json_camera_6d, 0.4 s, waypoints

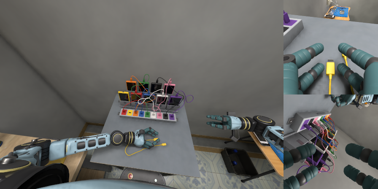R 353 140 511, -95 -2 30, -29 -11 -95, 37, tips 19 -27 111, 19 27 111, -19 27 111, -19 -27 111. L 80 253 554, 94 15 32, 11 74 -67, 21, tips 19 19 131, 19 -18 131, -19 -18 131, -19 19 131. Base. Camera 623, 0 -67 -75
{"right": {"position": [0.353, 0.140, 0.511], "rotation": [-0.050, 0.994, -0.101, -0.294, -0.111, -0.949], "gripper": 0.037, "thumb": [0.019, -0.027, 0.111], "index": [0.019, 0.027, 0.111], "middle": [-0.019, 0.027, 0.111], "ring": [-0.019, -0.027, 0.111]}, "left": {"position": [0.080, 0.253, 0.554], "rotation": [0.337, -0.656, -0.676, 0.105, 0.739, -0.665], "gripper": 0.021, "thumb": [0.019, 0.019, 0.131], "index": [0.019, -0.018, 0.131], "middle": [-0.019, -0.018, 0.131], "ring": [-0.019, 0.019, 0.131]}, "base": [0.000, 0.000, 0.000]}

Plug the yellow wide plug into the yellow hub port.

{"right": {"position": [0.353, 0.140, 0.512], "rotation": [-0.049, 0.994, -0.101, -0.294, -0.111, -0.949], "gripper": 0.037, "thumb": [0.019, -0.027, 0.111], "index": [0.019, 0.027, 0.111], "middle": [-0.019, 0.027, 0.111], "ring": [-0.019, -0.027, 0.111]}, "left": {"position": [0.079, 0.254, 0.556], "rotation": [0.342, -0.655, -0.674, 0.105, 0.739, -0.665], "gripper": 0.021, "thumb": [0.019, 0.019, 0.131], "index": [0.019, -0.018, 0.131], "middle": [-0.019, -0.018, 0.131], "ring": [-0.019, 0.019, 0.131]}, "base": [0.000, 0.000, 0.000]}
